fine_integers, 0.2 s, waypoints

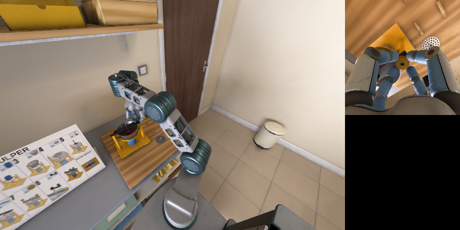R 533 -112 208, 0 0 -100, -100 -5 0, 30, tips 0 -24 158, 25 0 157, 0 26 158, -25 0 157. Base. Camera 0 104 700, 54 -52 -66, -70 -72 0
53297,-11219,20771,-22748,21628,-16,3028,0,-2372,15802,2451,0,15732,0,2556,15750,-2456,0,15707,0,0,0

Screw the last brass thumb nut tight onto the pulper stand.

53317,-11240,21139,-25104,18929,-19,5425,0,-3814,15706,3631,0,15736,0,3559,15750,-3587,0,15712,-4,0,0
